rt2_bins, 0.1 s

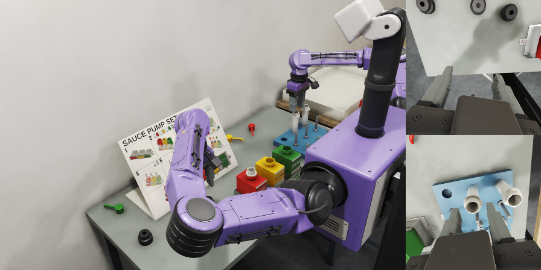R 507 -392 149, 0 0 -100, -2 -100 0, 44. L 387 290 219, 0 0 -100, -26 -97 0, 68. Base. Camera -245 817 925, 63 -56 -54, -69 -72 -7

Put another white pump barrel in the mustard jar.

0 128 129 122 128 128 128 136 128 128 128 128 128 128 71 128 128 128
